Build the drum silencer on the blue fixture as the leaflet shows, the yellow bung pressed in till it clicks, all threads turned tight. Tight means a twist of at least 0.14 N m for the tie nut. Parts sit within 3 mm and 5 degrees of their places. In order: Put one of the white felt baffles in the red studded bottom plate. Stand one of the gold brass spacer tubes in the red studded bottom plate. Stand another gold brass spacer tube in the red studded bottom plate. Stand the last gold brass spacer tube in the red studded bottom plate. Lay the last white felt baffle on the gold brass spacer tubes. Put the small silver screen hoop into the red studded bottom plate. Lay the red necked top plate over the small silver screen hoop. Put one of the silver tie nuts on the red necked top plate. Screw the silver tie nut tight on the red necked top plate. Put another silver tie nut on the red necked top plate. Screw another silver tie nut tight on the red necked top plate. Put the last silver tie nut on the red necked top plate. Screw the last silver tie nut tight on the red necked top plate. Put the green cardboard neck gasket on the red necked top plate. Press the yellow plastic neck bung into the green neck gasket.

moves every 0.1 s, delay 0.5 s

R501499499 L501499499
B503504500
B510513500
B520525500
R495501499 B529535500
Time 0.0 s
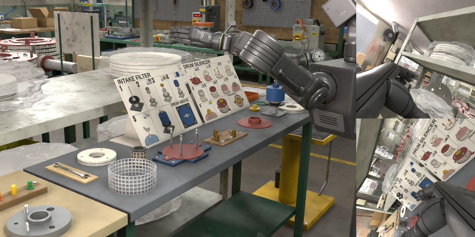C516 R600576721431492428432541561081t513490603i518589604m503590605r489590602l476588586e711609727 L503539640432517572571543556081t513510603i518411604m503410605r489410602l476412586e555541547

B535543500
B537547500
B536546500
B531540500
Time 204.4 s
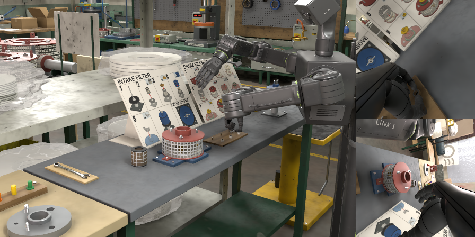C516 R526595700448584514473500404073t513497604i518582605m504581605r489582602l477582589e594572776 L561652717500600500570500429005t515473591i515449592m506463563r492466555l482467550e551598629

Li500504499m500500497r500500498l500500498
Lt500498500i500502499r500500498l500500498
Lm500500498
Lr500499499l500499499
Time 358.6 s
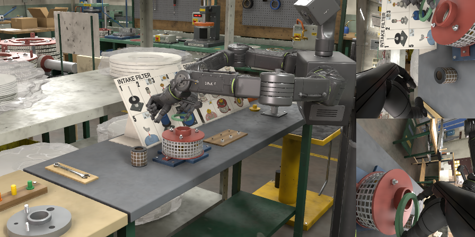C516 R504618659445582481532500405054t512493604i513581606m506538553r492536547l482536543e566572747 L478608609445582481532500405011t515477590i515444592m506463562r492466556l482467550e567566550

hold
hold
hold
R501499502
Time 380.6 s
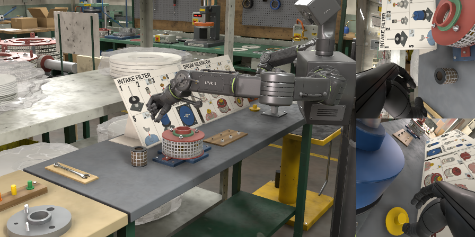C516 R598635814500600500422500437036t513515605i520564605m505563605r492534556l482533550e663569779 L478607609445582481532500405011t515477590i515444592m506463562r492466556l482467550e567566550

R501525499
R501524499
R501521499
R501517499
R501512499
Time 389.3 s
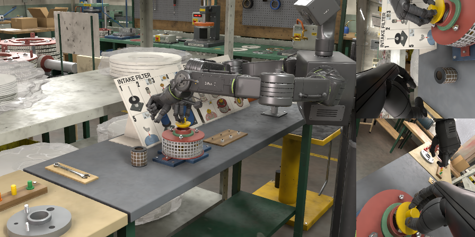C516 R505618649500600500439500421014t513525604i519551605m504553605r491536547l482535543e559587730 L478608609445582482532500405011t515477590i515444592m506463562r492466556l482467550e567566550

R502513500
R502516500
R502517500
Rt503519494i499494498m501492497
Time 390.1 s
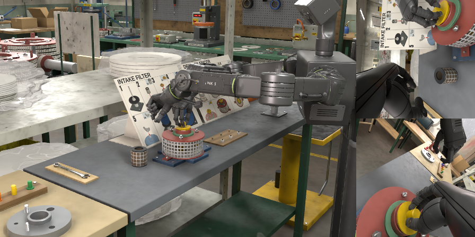C516 R505622649499600500439499421013t511525604i519549604m504553605r491536547l482535543e559589730 L478607609445582482532500405011t515477590i515444592m506463562r492466556l482467550e567566550

R501508501
R501504501
R501500501
R501497501
R501496501
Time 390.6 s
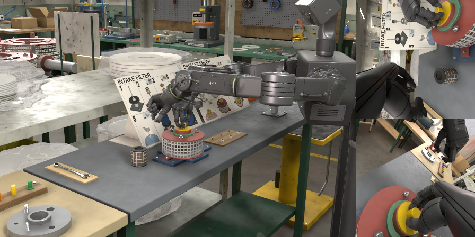C516 R505623649499600500439499421013t512526604i519550605m505553604r491536547l482535543e559590730 L478607609445582481532500405011t515477590i515444592m506463562r492466556l482467550e567566550

hold
hold
Rt501516495
Rt501518494
hold
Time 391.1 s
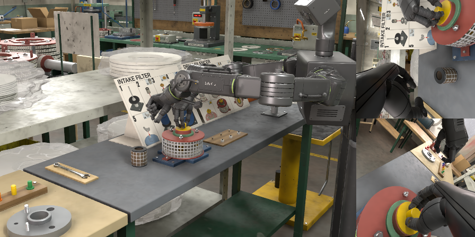C516 R505623649500600500439500421014t512525604i519550605m505553605r491536547l482535543e559590730 L478608609445582482532500405011t515477590i515444592m506463562r492466556l482467550e567566550

hold
R501499500
R501500500t501514496i499494498m500493498
Rt500505499i500498499m500497499
Rt500499500i500501500m500501500
Rt500499500i500502500m500502500
Rt500499500i500502500m500502500
Rt500498500i500503500m500503500
Rt500495500i500507500m500505500r500499501l500499501
Rt500493499i500508500m500506500r500499504
Rt500496500m500504500r500499503l500498504
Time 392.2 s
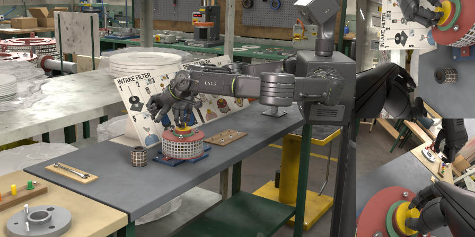C516 R505622649500600500439500421016t512524605i520551605m505554605r491536547l482535543e559590730 L478607609445582482532500405011t515477590i515444592m506463562r492466556l482467550e567566550

Ri500503500r500499506l500499503
Rl501498503
Ri500501500r500500504l501500504
hold
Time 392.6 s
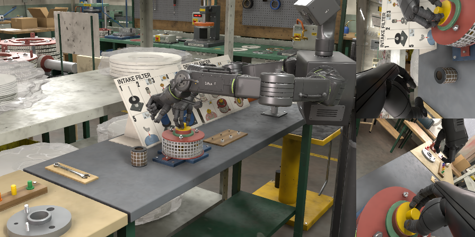C516 R505623649500600500439500421026t512520605i520557605m505559605r492535548l482535543e559590730 L478608609445582482532500405011t515477590i515444592m506463562r492466556l482467550e567566550

Rr500500501
Rl500500501
hold
hold
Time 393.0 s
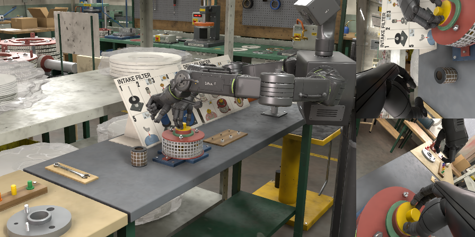C516 R505623649500600500439500421032t512517605i520561605m505562605r492534554l482532547e559590730 L478608609445582482532500405011t515477590i515444592m506463562r492466556l482467550e567566550

R501488501
R503476502500499501500
R510466505501496503500
R518463508502492506500t500498500i500502500m500502500e502480514
R529467513503488509500
R536474517503484512500i500502500m500502500
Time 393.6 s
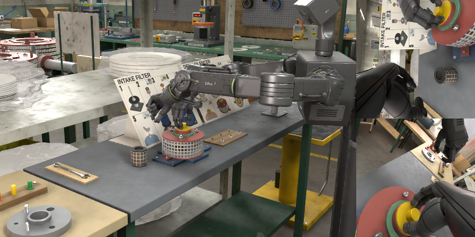C516 R505623649500600500439500421032t512517605i520562605m505562605r492534556l482533550e559590730 L478608609445582482532500405011t515477590i515444592m506463562r492466556l482467550e567566550

R542482519504482513500t501493500i500507500m500507500
R544487520504480514500t501488500i500512500m500512500
R545490520505480514500
R545493520505480514500
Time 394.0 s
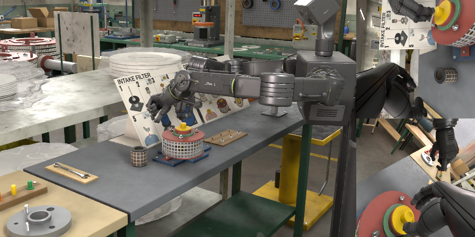C516 R507615650498600501441499419033t512516605i520562605m505562605r492534556l482533550e559586731 L478608609445582482532500405011t515477590i515444592m506463562r492466556l482467550e567566550

R545495520505480514500
R545498520505480514500
R545500521504479514500
R545502521504479514500
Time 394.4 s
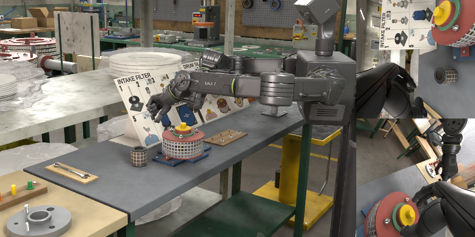C516 R519607656482598503459495409053t513507605i520572605m505572605r492534556l482533550e563583741 L478608609445582482532500405011t515477590i515444592m506463562r492466556l482467550e567566550

R543504520504480513500
R541505518504482513500
R534505515504485510500
R527504512503488508500
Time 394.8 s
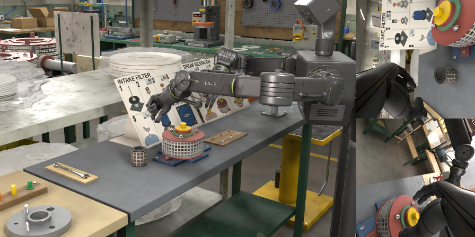C516 R531606662466594502479495402060t513503605i520575605m505575605r492534556l482533550e569583752 L478608609445582482532500405011t515477590i515444592m506463562r492466556l482467550e567566550

R517502508
hold
hold
hold
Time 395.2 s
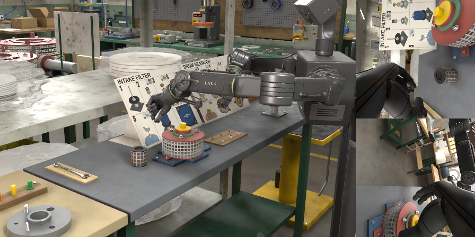C516 R544607667452588498500497400060t513503605i520575605m505575605r492534556l482533550e576585761 L478608609445582482532500405011t515477590i515444592m506463562r492466556l482467550e567566550

hold
hold
hold
hold
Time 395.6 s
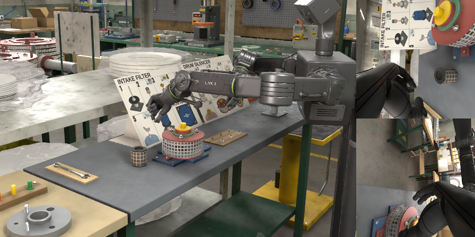C516 R548607670448585495509500400060t513503605i520575605m505575605r492534556l482533550e581585765 L478608609445582482532500405011t515477590i515444592m506463562r492466556l482467550e567566550

R501500500
hold
hold
hold
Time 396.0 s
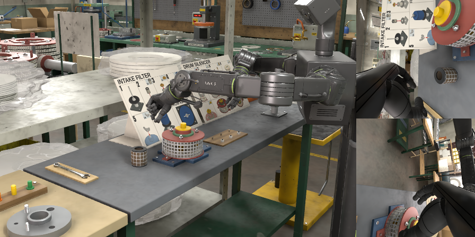C516 R549607670448585495509500400060t513503605i520575605m505575605r492534556l482533550e581585766 L478608609445582481532500405011t515477590i515444592m506463562r492466556l482467550e567566550

hold
hold
hold
hold
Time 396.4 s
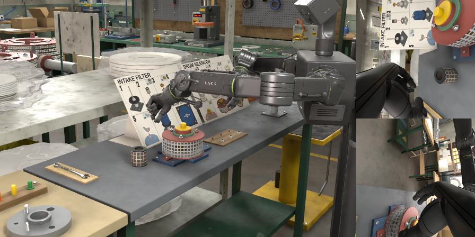C516 R549607670448585495509500400060t513503605i520575605m505575605r492534556l482533550e581585766 L478608609445582481532500405011t515477590i515444592m506463562r492466556l482467550e567566550

done
